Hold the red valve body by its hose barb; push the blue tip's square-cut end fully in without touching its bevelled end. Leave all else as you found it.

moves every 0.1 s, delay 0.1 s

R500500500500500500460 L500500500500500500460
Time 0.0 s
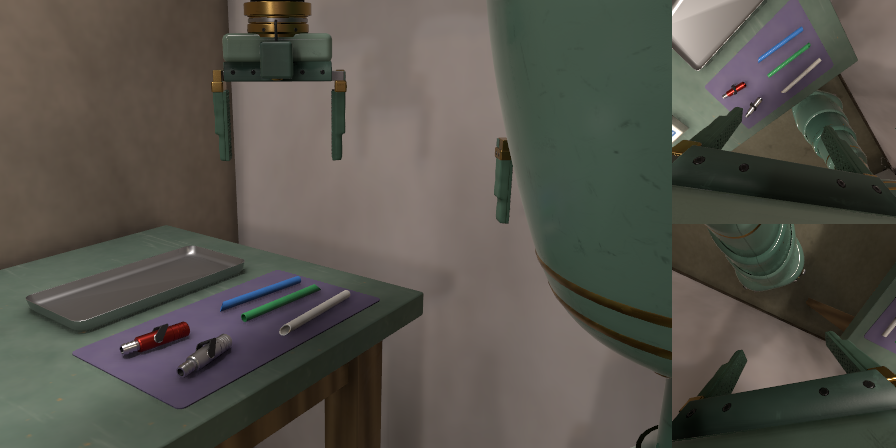C516 R562554429499600500400499498110e629524416 L483535426500600500600500503110e437468372

R495500504498502503460 L500503505500503500460
R486499510496506509460e496503496 L500508512499509500460
R472498521494511516471e489504492 L499520524498515501466
R458497534492516522500 L500535536497521501500
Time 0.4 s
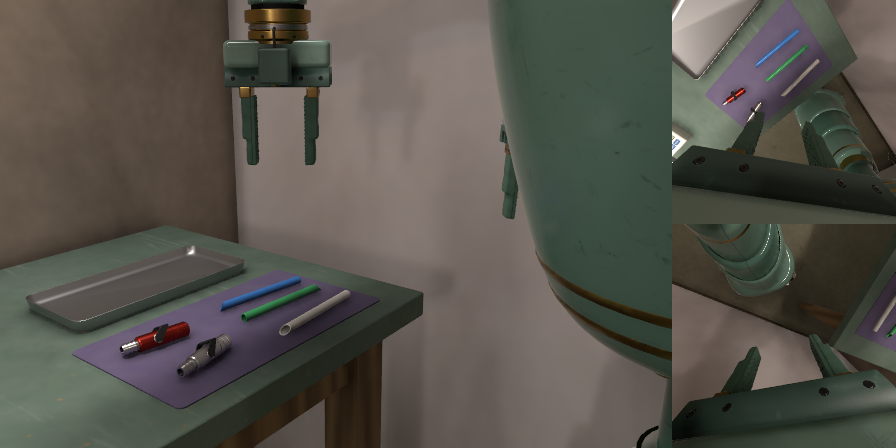C516 R552554436482598494402483511046e626525414 L483542434500600497599500486036e440484374

R450497542493518526500 L501544544497525501500
R449496544496519528500 L500546546497526502500
R449494545499519529500 L500545545498526503500e541546532
R449494546501519530500e487496500 L500546545498526503500
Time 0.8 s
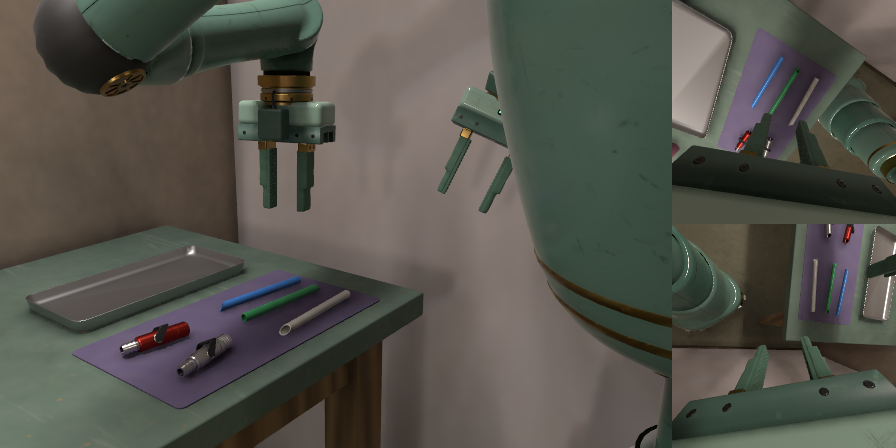C516 R533552453447585495420452536046e616524411 L483560451497600492588499453036e456508389

R458494539503517526500e493497503 L499539538499523503500
R471494529504513520500e498499501 L499527527500518503500
R484495517503508513500e500500499 L499515515501511502500
R495497506502504506500e501501499 L499505505
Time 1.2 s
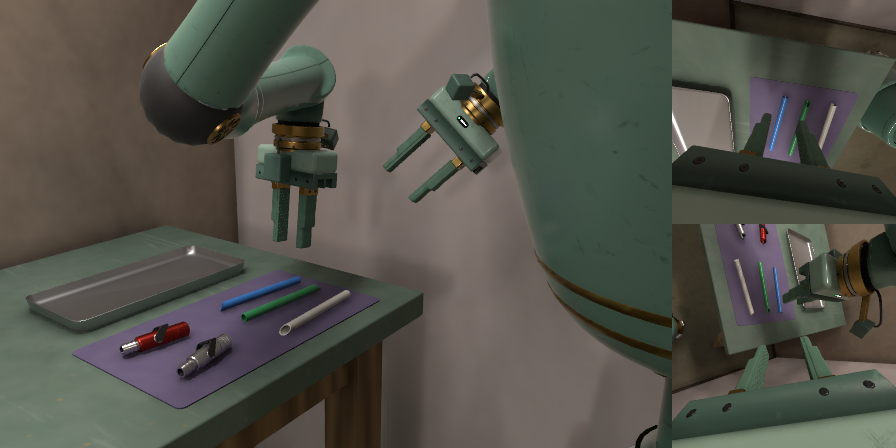C516 R519550466425566510445431547046e613523412 L483573463493599491573499431036e468516398

R499499500 L499501500501500501500
hold
hold
L500503500
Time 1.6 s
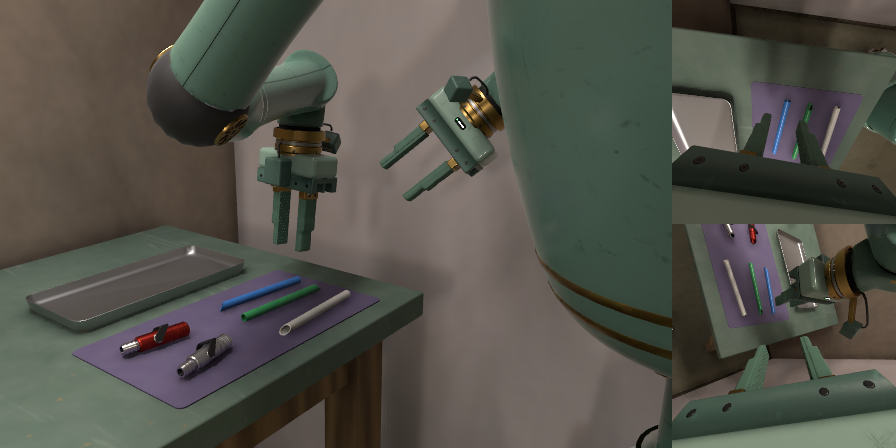C516 R519550466424565511447430547046e614523412 L483573463492599492572500431036e468516398

L500509499
L500515498
L501519498
L501519499
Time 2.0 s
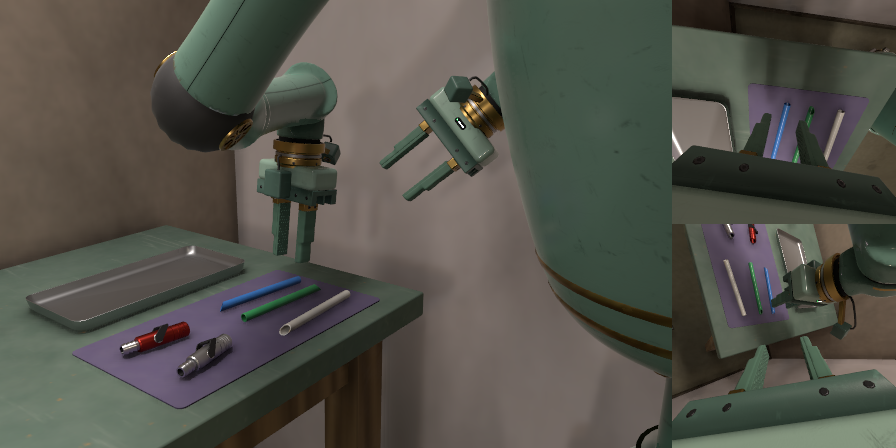C516 R519550466424565511447430547046e614523412 L483579463492599491573500431036e470518398

L500517500501500501500
L500513500
L500508499
L500504499
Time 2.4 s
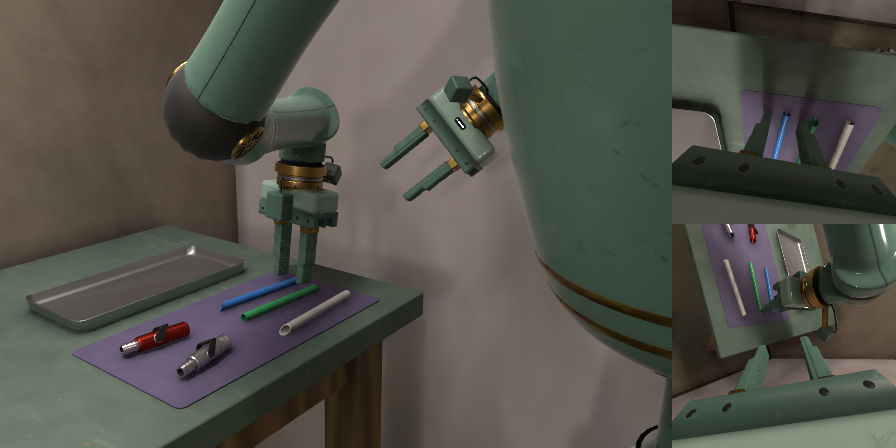C516 R519550466424565511447430547046e614523412 L483586463492599492573500431036e472519397

hold
hold
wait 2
L500499500500500500464
hold
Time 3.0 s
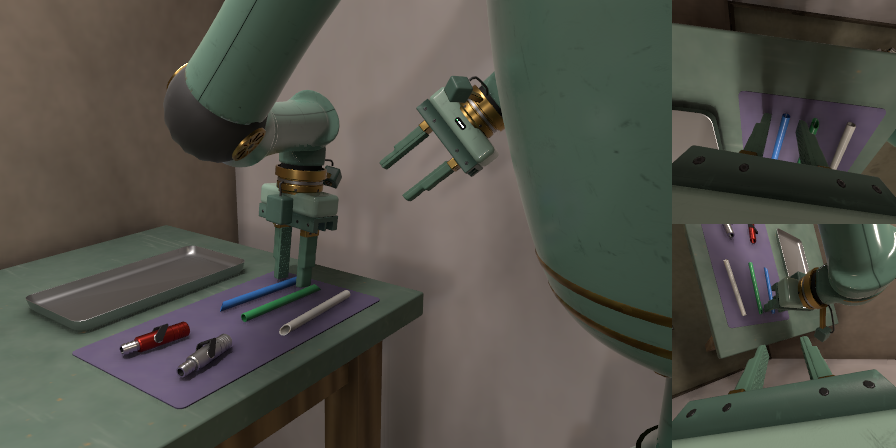C516 R519550466424565511447430547046e614523412 L483586463492599492573501431022e472519397

hold
L500500500
hold
hold
L500490500
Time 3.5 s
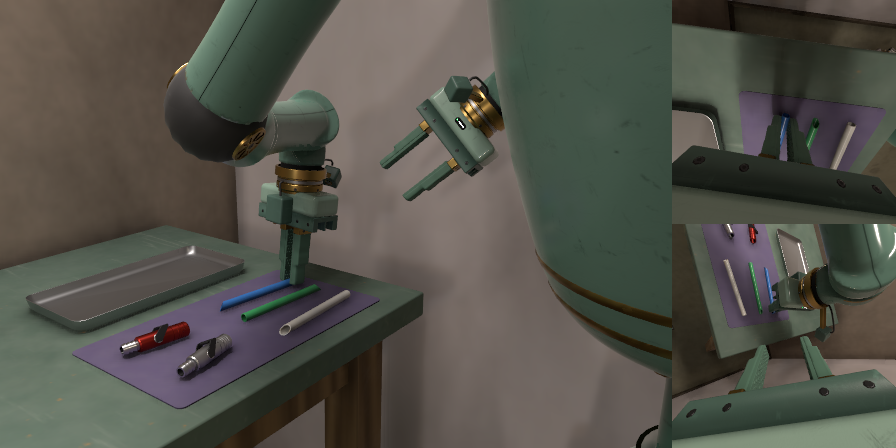C516 R519550466424565511447430547046e614523412 L483585463492599492573500431010e472519397

L500478499
L501466498
L502457498499502500500
L503454497499508500500
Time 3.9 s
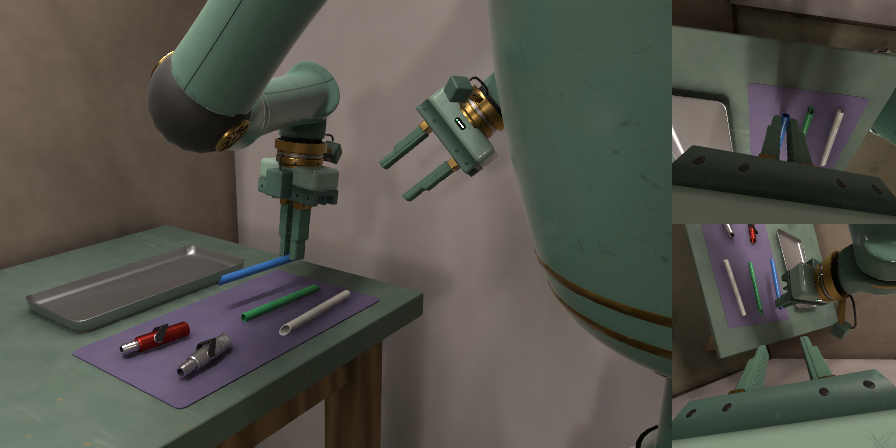C516 R519550466424565511447430547046e614523412 L483569462491599493570502429010e467516397

L505455497500517501500
L508464495501528502500e489490499
L510474494502538502500e493496494
L512486494503544501500e495502488
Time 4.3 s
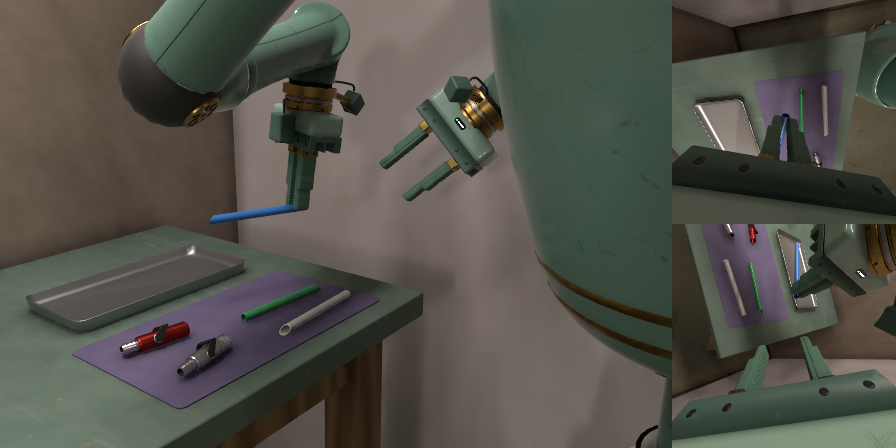C516 R519550466424565511447430547046e614523412 L487555461487599502530506405010e462511396

L513496494504547501500e497506483
L515499494505549500500e497507480
L516499493505548499500e496505480
L516499492505548498500e494502480
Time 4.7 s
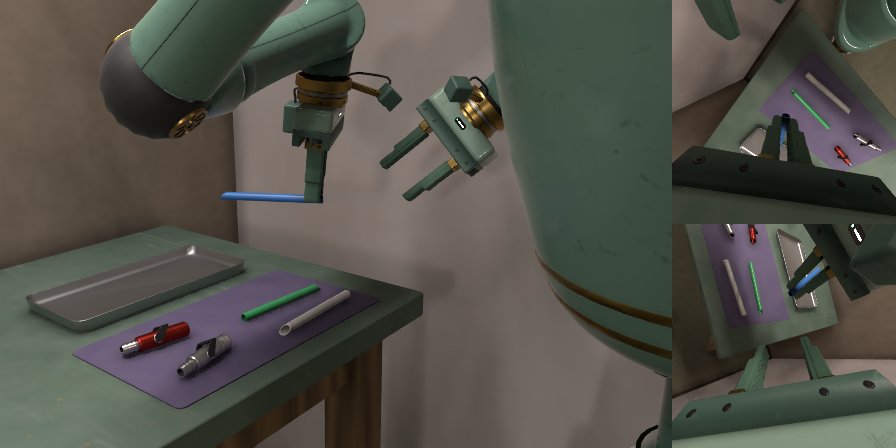C516 R519550466424565511447430547046e614523412 L492555458493599515467512406010e460514388

R500499500501500499500 L516500492504548497500e494500482
L516500492504549496500e494499485
R500500500 L517499491503549496500e495498489
L516499489502548496500e496497494
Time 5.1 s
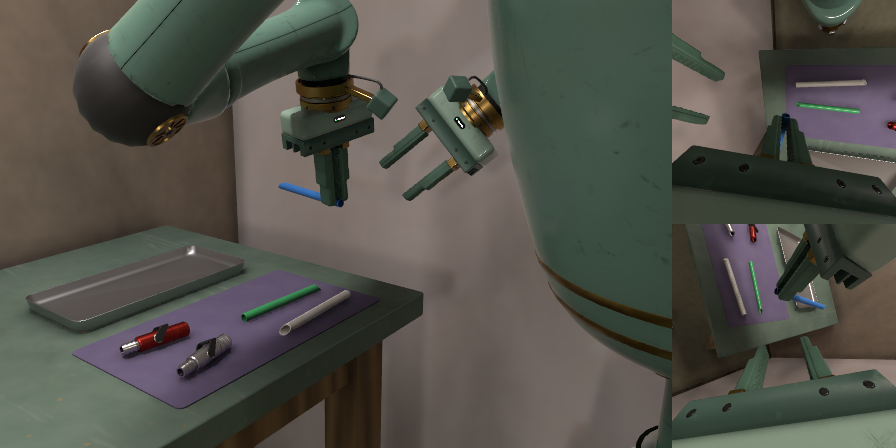C516 R519550466425565512446430546046e613523412 L500555454515597518410521462010e458513382

R501499499 L516500489501548495500e498498498
R503499494 L515500488500548495500e500499504
R504498489 L514499488500547495500e502499510
R506497485 L512499489499543496500e503500514
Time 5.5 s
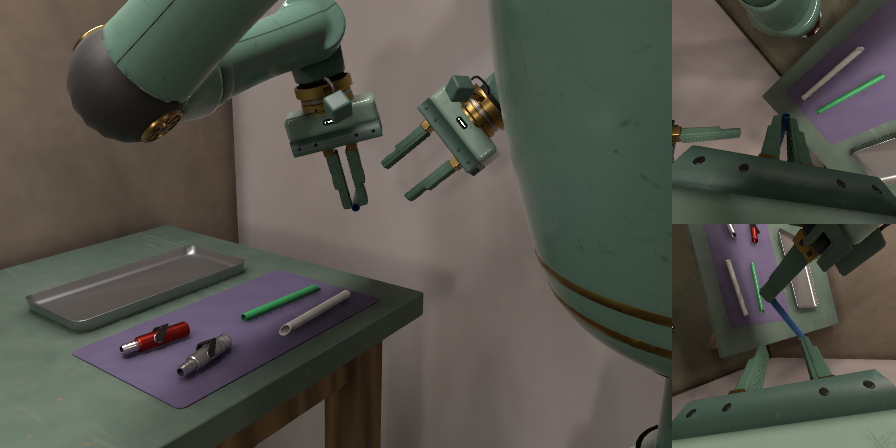C516 R520550464425565512446430546046e615525410 L506555449529596504407528524010e458512383

R507497482 L509499491498538497500e505500516
R504500482 L506500493498528497500
R499503485 L503500495499517498500
R491508491 L501500497499509499500
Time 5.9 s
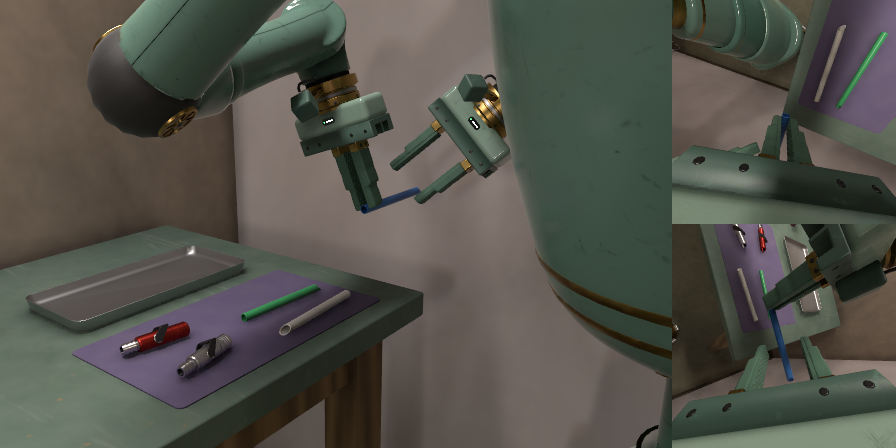C516 R521550457425565512446430546046e618528405 L509554446532594489427532561010e459512388

R485512498e493496504
R485513502e495493510
R489510503e495494508
R494505501e496497503
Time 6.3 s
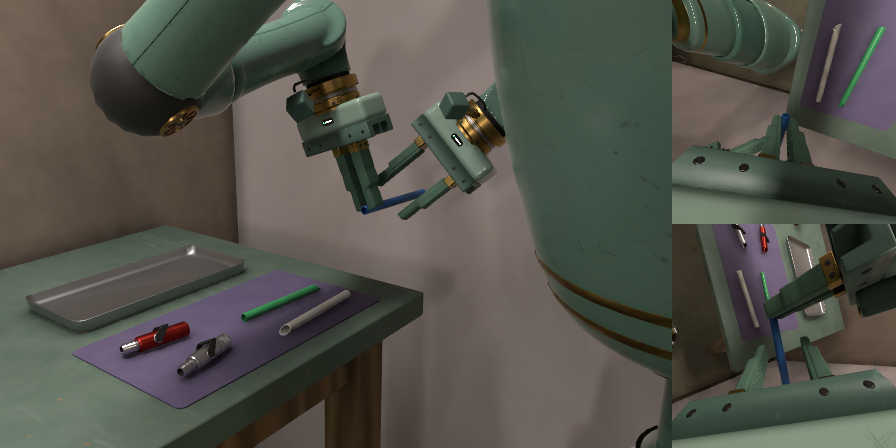C516 R515555457425565512446430546046e615526408 L509554446532594487429533562010e459512389

hold
hold
hold
R499501496
R498501493500501500500e504500501
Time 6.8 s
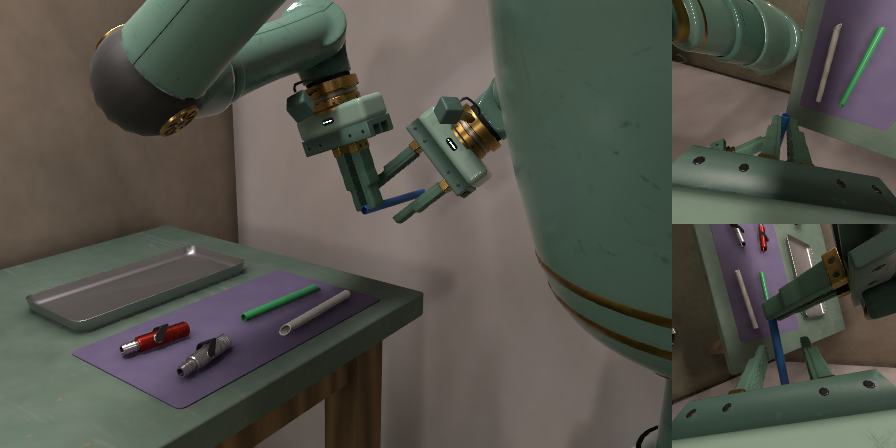C516 R515556457425565512446430546046e614526407 L509554446532594487429533562010e459512389

R498502492e505500503
R498502493e504500502
R499502496
hold
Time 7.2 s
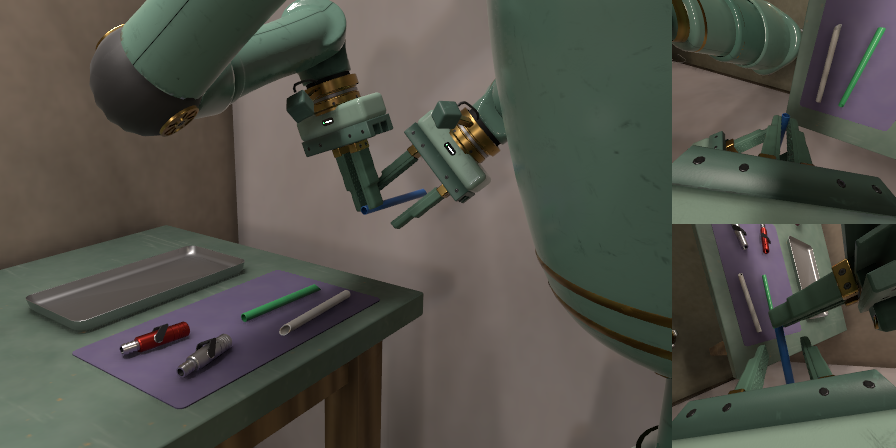C516 R514557454425565512446430547046e616526408 L509554446532594487429533562010e459512389

hold
hold
R500499499500500501460
R500499499500500501460
R500500500500500500460
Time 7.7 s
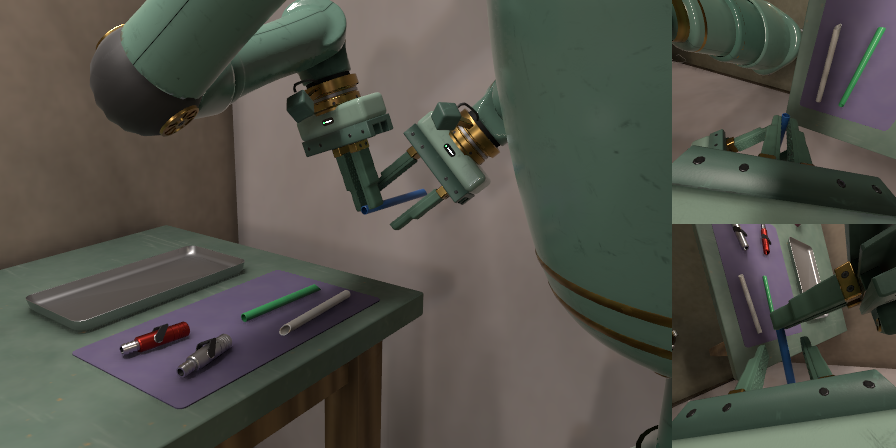C516 R513557454425564512447429547011e616526408 L509554446532594487429533562010e459512389

hold
hold
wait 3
L500499500500500501526
hold
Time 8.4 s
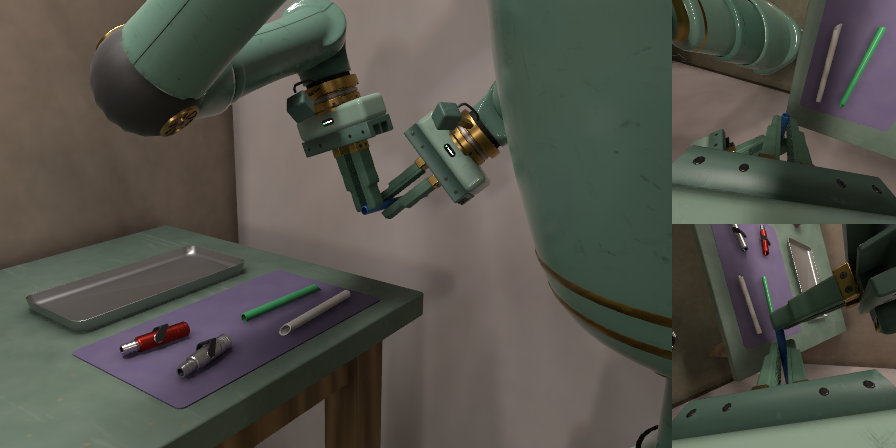C516 R513557454424564512447429547010e616526408 L509555446532594487429533562010e459512389

hold
hold
L499497500
L497491500
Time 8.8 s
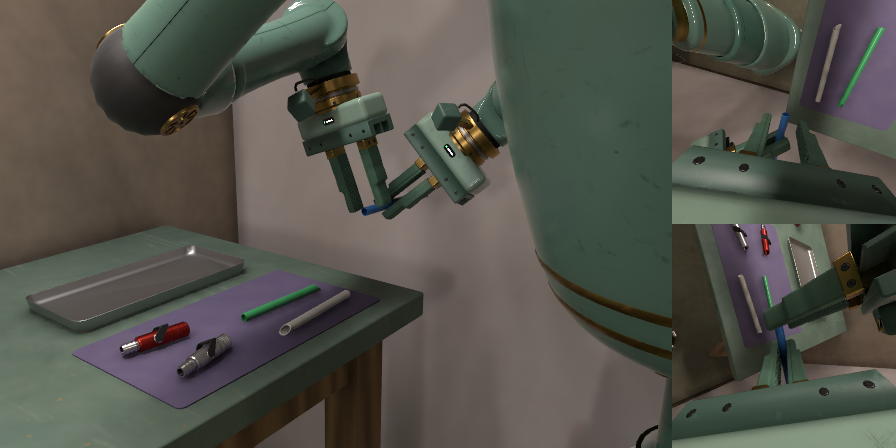C516 R513557454425565512447429547010e616526408 L509554447532594487429532562036e459512389

L493486500500499500500
L489483499500496500500
L485487495499489502500
L481494491498481504500
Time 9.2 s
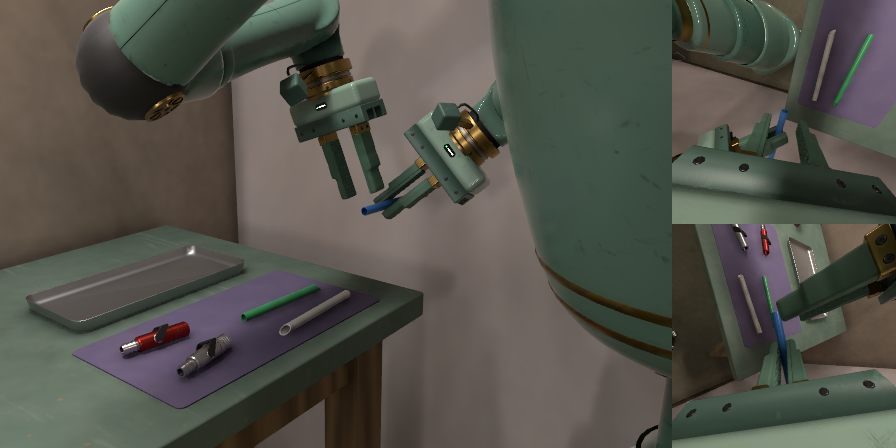C516 R513557454425565512447429547010e616526408 L505548446532594489425532558036e454506388

L476498487497472505500
L471500483495463506500e480479469
L467500480493458506500e479473467
L465500479492456505500e479465469
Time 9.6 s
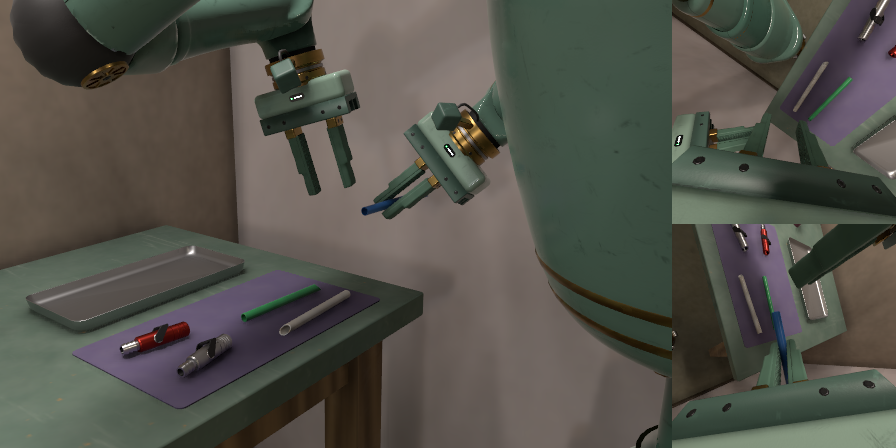C516 R513557454425565512447429547010e616526408 L493547440527596497405527514036e445497375

L465500479491456503500e481460471
L465500479490457502500e488471470
L466500478490457500500e498491467
L466500477490456499500e504503463
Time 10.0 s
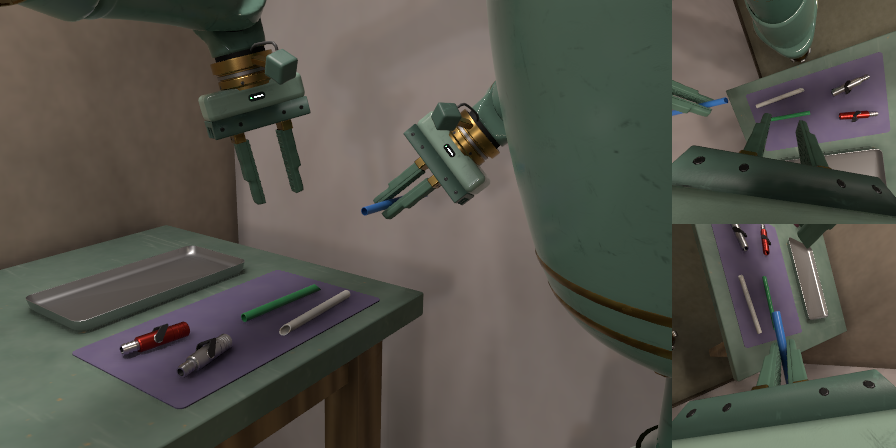C516 R513557454425565512447429547010e616526408 L478547431523597501417520448036e440485361

R500499499 L466503478490456497500e508509464
L466508479491456496500
L466516478491456494500
L466524479492456493500
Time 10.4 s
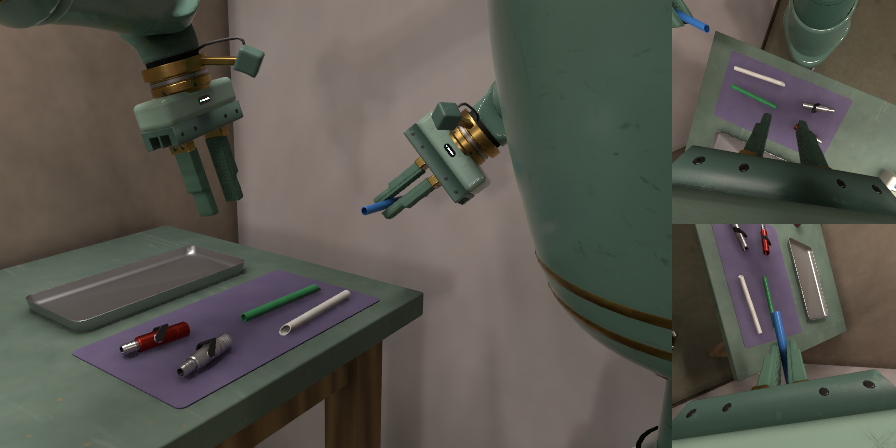C516 R513557454425565512447429547010e616526408 L463549422528596505470513406036e445490345

L467528480494456492500
L468530481496456491500
L472530484498459492500
L478530488499464493500
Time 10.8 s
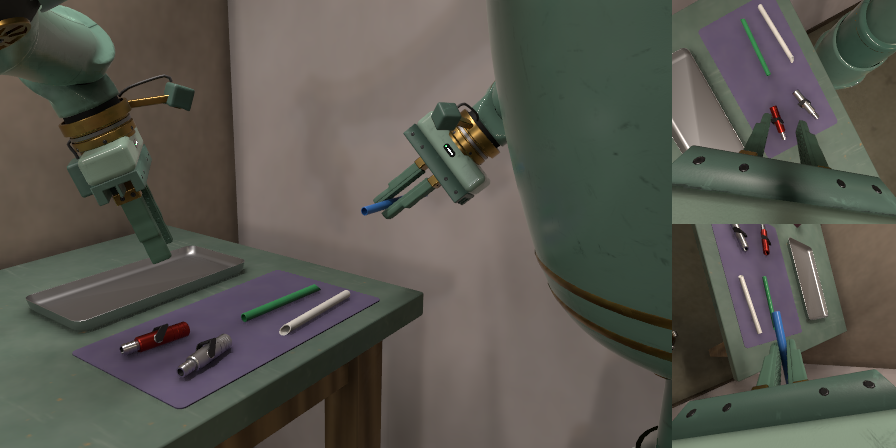C516 R513557453425565512447429547010e616526408 L448561413533593518537505407036e452497335

L484525492500473494500
L490519495501483496500
L495511497500491499500e510511497
L499504498500496500500e506506499
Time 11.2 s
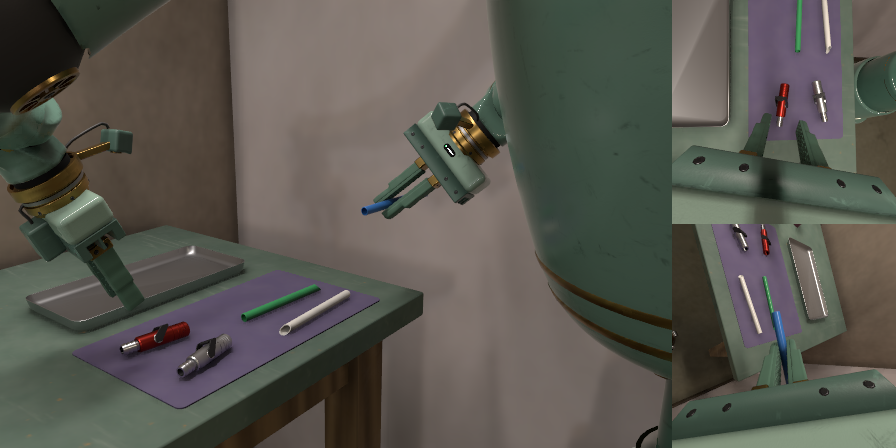C516 R513557454425565512447429547010e616526408 L441571410532590530568500427036e458503332

L501501499
hold
hold
L500506501
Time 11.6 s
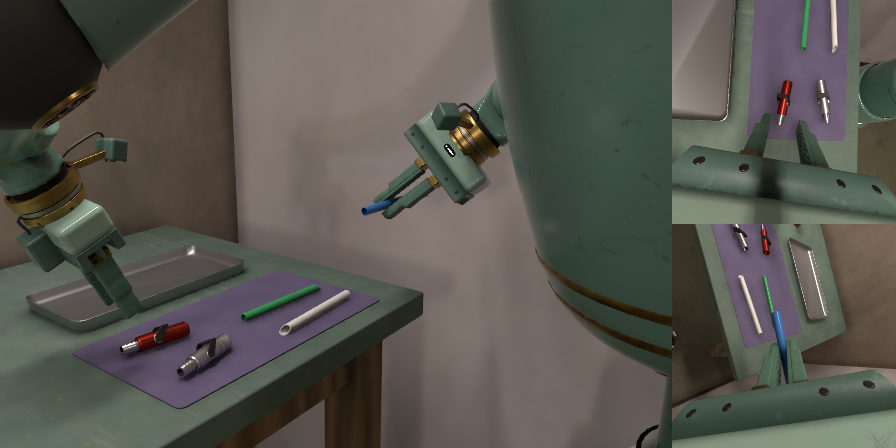C516 R513557453425565512447429547010e616526408 L441572410531590531569501428036e458503332

L500512501
L499517501
L500521500
L500520500
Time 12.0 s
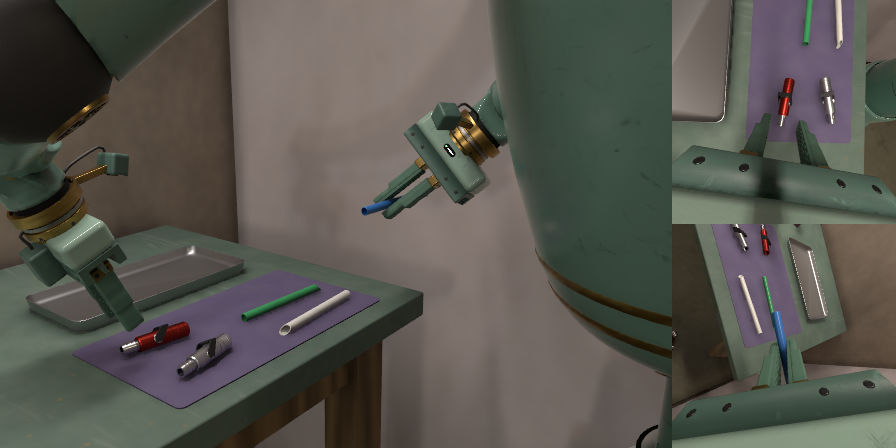C516 R513557454425565512447429547010e616526408 L441579410532590531569500428036e460507335

L500516500
L500511500
L500506500
L500503500
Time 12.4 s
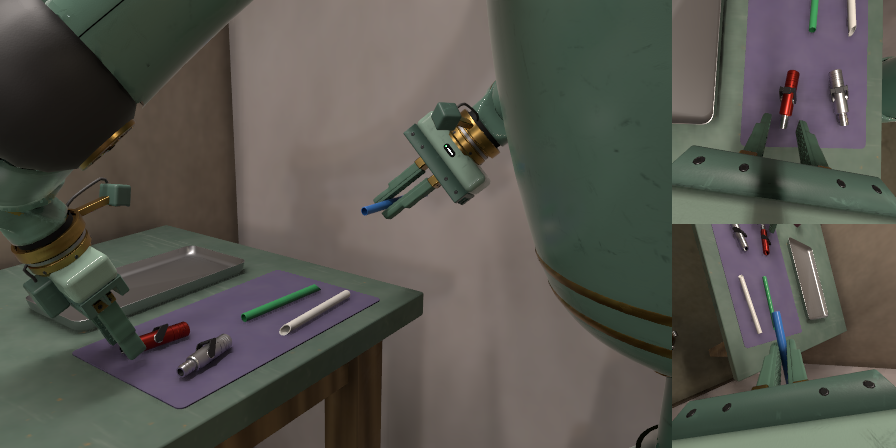C516 R513557454425565512447429547010e616526408 L441585410532590531569500428036e461510337

hold
hold
hold
L500499500500500500464
hold
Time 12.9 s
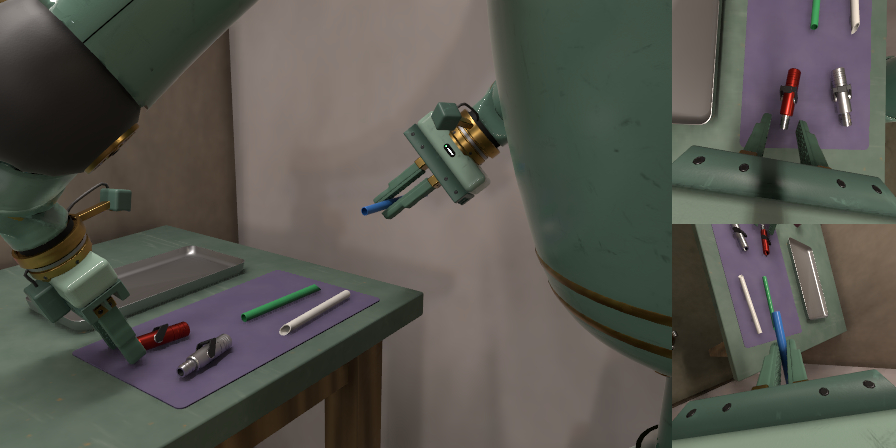C516 R513557454425565512447429547010e616526408 L441585410532590531569500428031e461510337

hold
hold
hold
hold
L501492499
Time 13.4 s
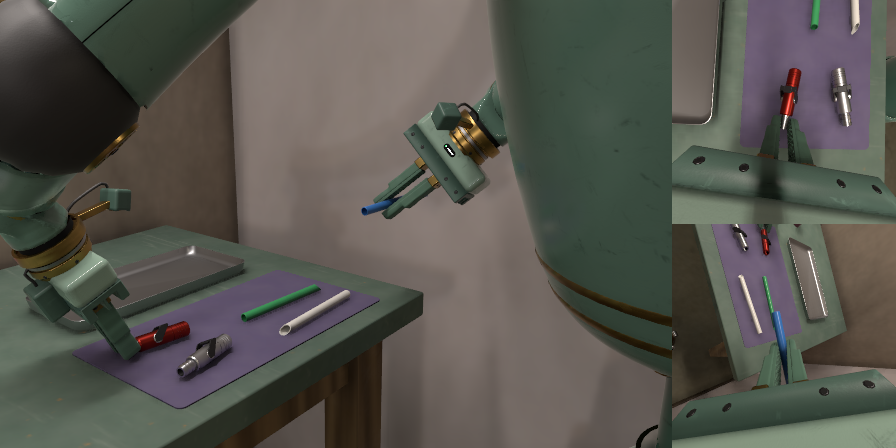C516 R513557454425565512447429547010e616526408 L441585410532590531569500428012e461510337

L501483500
L503473500
L508464502500499499500
L521460506499499498500
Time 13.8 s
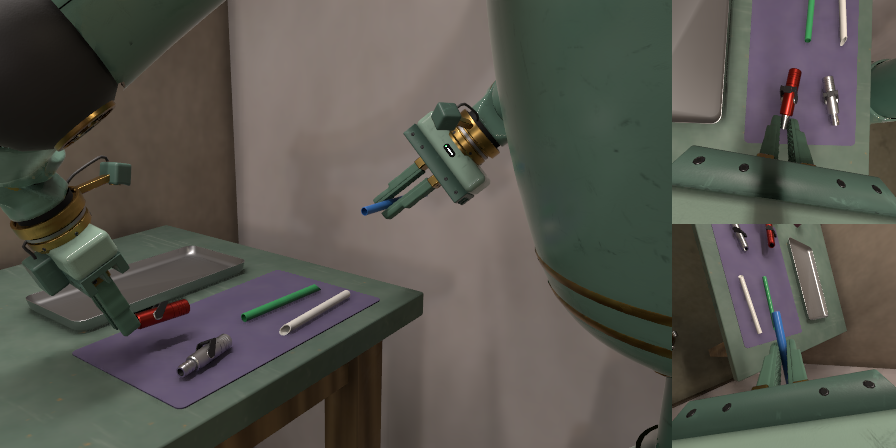C516 R513557453425565512447429547010e616526408 L443571411531590531570500429012e459504333

L535460510498499497500
L546462514498498496500e493486495
L553468515498498495500e493490501
L555479515497498495500e491494508
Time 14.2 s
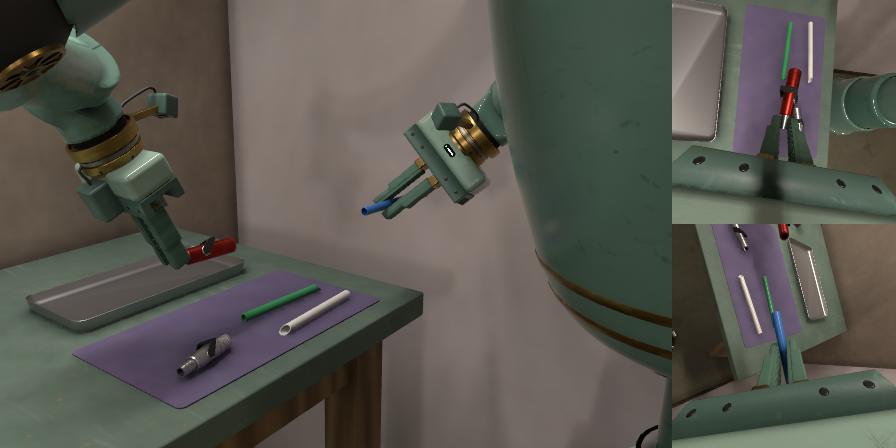C516 R513557453425565512447429547010e616526408 L461558416533590529572496430012e455497330

L555489515497498496500
L554495516497498496500
L550498514497498495500
L538499510498498496500
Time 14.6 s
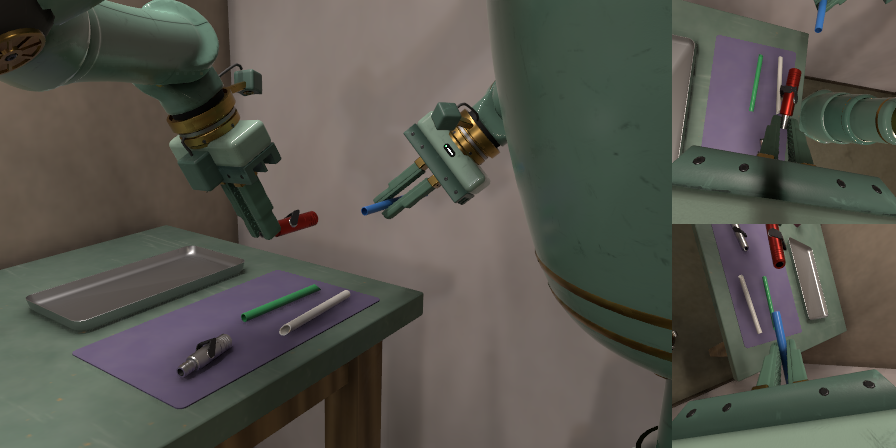C516 R513557454425565512447429547010e616526408 L486555423538589525574487434012e451497339

L525498507499498497500
L512499503
hold
L501500500
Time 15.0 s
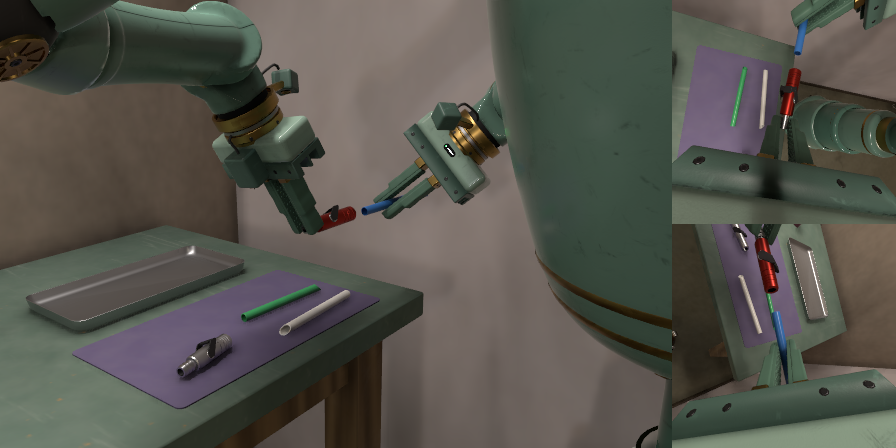C516 R513557453425565512447429547010e616526408 L490555425539589525574485435012e450498342

hold
L500499500
R498498496500500499500
R495497492501501499500
R493497490502501499500
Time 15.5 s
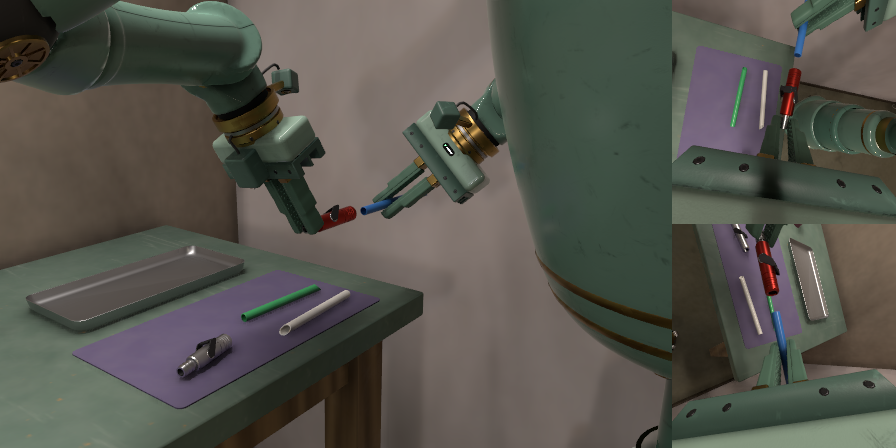C516 R512556452425565513447430547010e615527407 L490555425539589525574485435012e450498342

R493497490502501498500e498498500
R495498493e500496505
R497500496e501497505
R498500497
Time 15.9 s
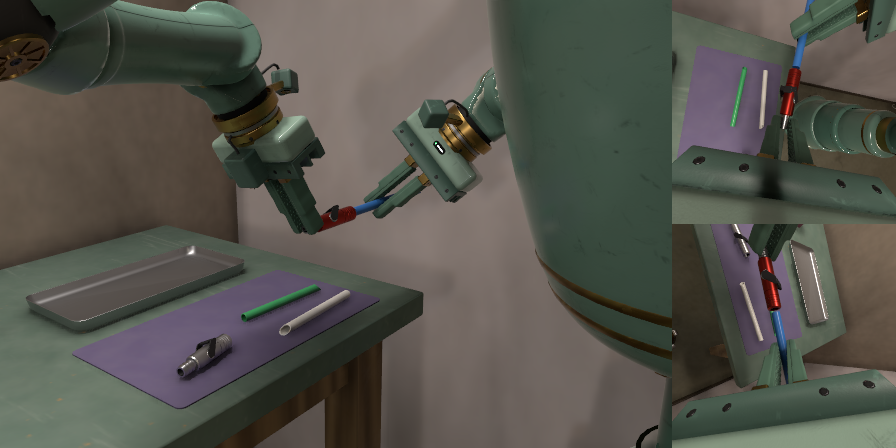C516 R510556449427566515446430546010e615526408 L490555425539589525574485435012e450498342

R498499497
R497500496
R497500497
hold
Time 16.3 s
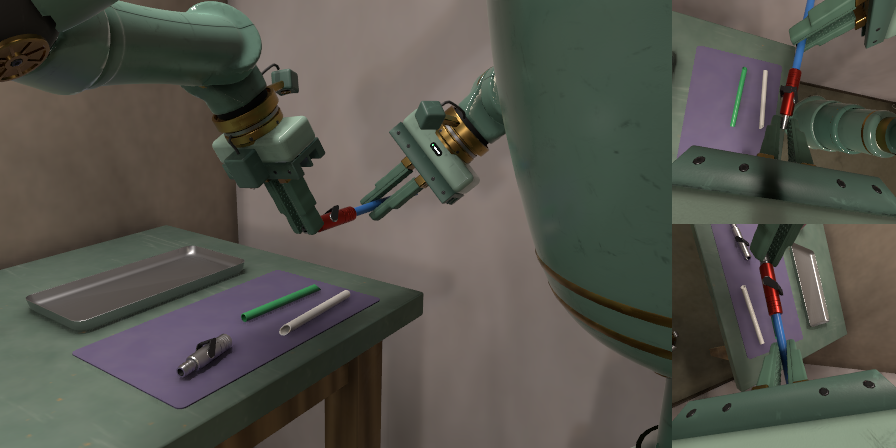C516 R509556447427566515446430546010e614526408 L490555425539589525574485435012e450498342

R500499499
hold
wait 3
R497500496e500499502
R494500492e499498503
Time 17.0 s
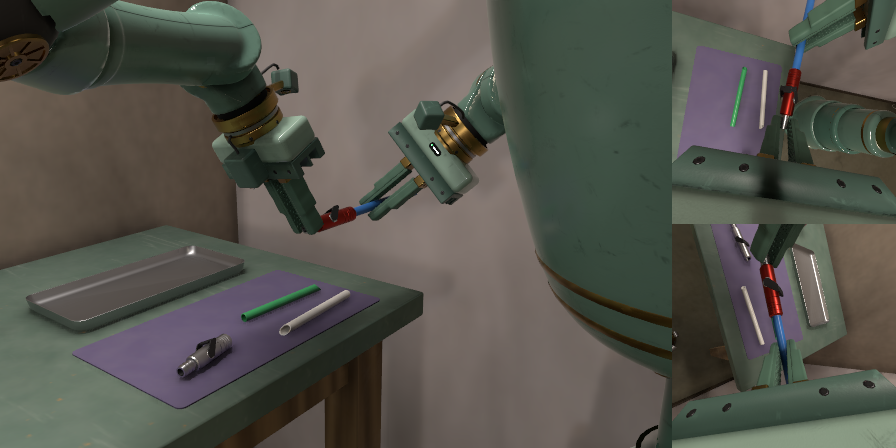C516 R509556447427566515446430546010e614526408 L490555425539589525574485435012e450498342

R492499490e497497502
R491499490e496497502
R490499489e496497503
R490499488e496498502
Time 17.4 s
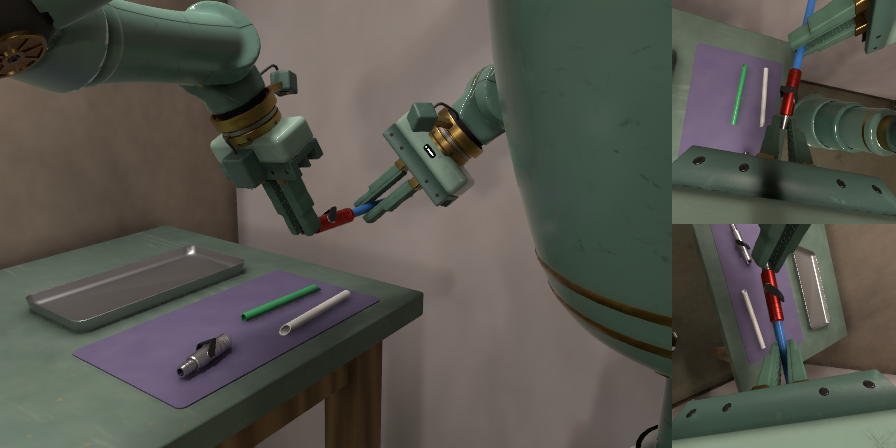C516 R506556445427567516446430546010e613525409 L489556424538589524574486435012e449497342

Re497498501
hold
hold
hold
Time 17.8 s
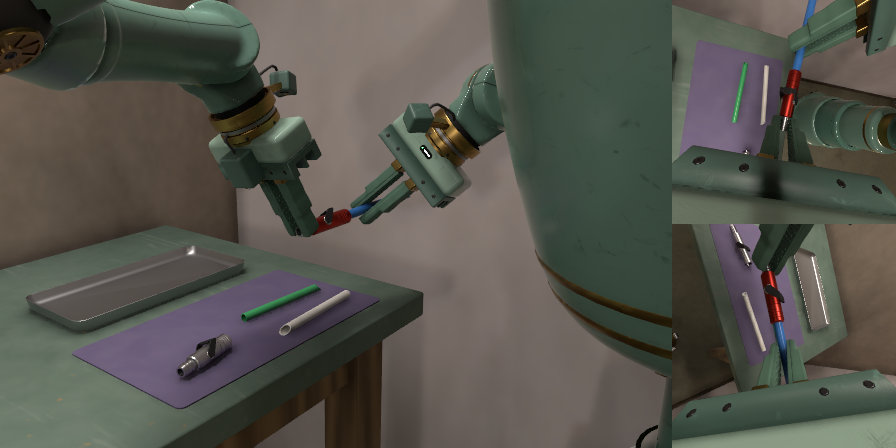C516 R506556444428567516446430546010e614524410 L489556424538590523574486434012e449497342

R491499490
R490499489e496497502
R490499488e497496504
R490499488e496496503
Re496498501
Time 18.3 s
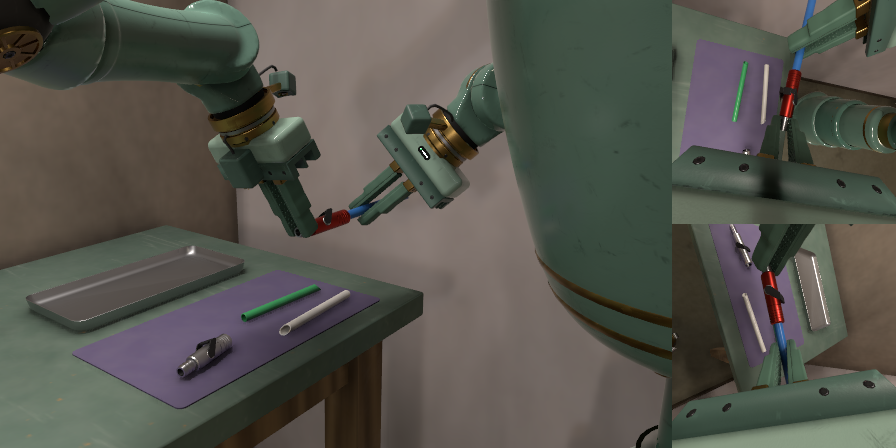C516 R505556443428567517446430546010e614523412 L489556424537590523574486434012e449497342

hold
R493498490
hold
R493498491
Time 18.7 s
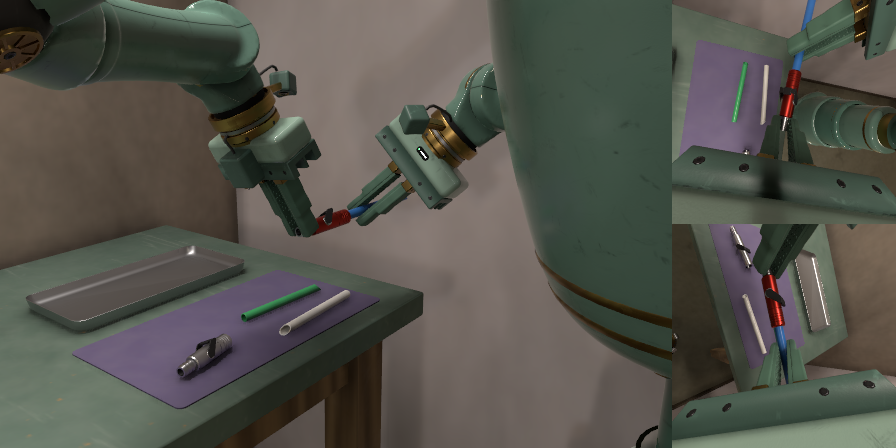C516 R505556443428567517446430546010e614523412 L489556423538590523574486434012e449497342

R495498494
R498498497
R500499499
R502499501
R503499502
